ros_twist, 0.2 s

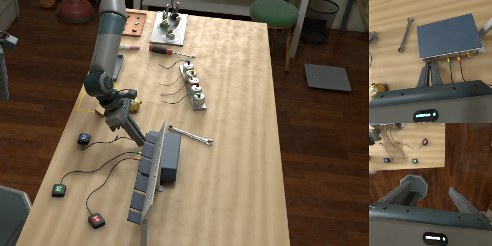R 445 -273 390, 0 0 -100, 0 -100 0, 128. L 682 144 34, 48 17 -86, 19 -98 -8, 7. Camera 1086 -1056 1136, -17 76 -63, 96 27 8

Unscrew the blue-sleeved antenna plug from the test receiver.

right_twist: {linear: {x: 0.001, y: 0.002, z: 0.000}, angular: {x: 0.00, y: 0.00, z: 0.00}}
right_gripper: {position: 0.128}
left_twist: {linear: {x: 0.001, y: 0.002, z: 0.002}, angular: {x: -1.34, y: -0.27, z: 0.01}}
left_gripper: {position: 0.000}
